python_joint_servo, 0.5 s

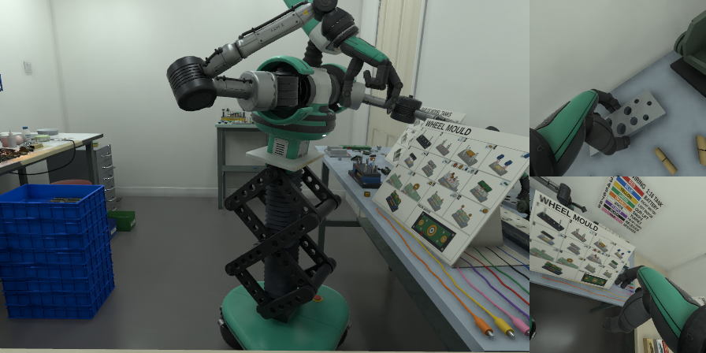R joints 100 111 -52 133 110 -81 13, 330 -345 1125, 1 0 -100, 97 26 1, 68, tips 15 5 124, 23 88 125, 6 88 125, -10 40 66, -21 39 59. L joints 84 24 -89 63 42 -73 85, 686 180 815, 2 1 -100, -82 -58 -2, 52, tips 14 -15 124, 24 -81 125, 6 -81 125, -10 -40 60, -21 -39 54. Torso joints 223. Base. Camera 515 -1138 1164, -47 84 -26, 87 49 2
right.servo_j([1.742, 1.932, -0.915, 2.321, 1.915, -1.414, 0.220])
right.gripper.move(0.068)
right.move_thumb(0.015, 0.005, 0.124)
right.move_index(0.023, 0.088, 0.125)
right.move_middle(0.006, 0.088, 0.125)
right.move_ring(-0.010, 0.040, 0.066)
right.move_little(-0.021, 0.039, 0.059)
left.servo_j([1.472, 0.422, -1.557, 1.106, 0.726, -1.270, 1.480])
left.gripper.move(0.052)
left.move_thumb(0.014, -0.015, 0.124)
left.move_index(0.024, -0.081, 0.125)
left.move_middle(0.006, -0.081, 0.125)
left.move_ring(-0.010, -0.040, 0.060)
left.move_little(-0.021, -0.039, 0.054)
torso.move(0.223)
base.move(0.000, 0.000, 0.000)

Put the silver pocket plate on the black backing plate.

right.servo_j([1.743, 1.940, -0.921, 2.325, 1.915, -1.408, 0.215])
left.servo_j([1.525, 0.486, -1.558, 1.244, 0.752, -1.330, 1.477])
left.gripper.move(0.037)
left.move_thumb(0.018, -0.051, 0.114)
left.move_index(0.022, -0.061, 0.122)
left.move_middle(0.006, -0.062, 0.120)
left.move_ring(-0.010, -0.042, 0.056)
left.move_little(-0.021, -0.040, 0.052)
torso.move(0.224)
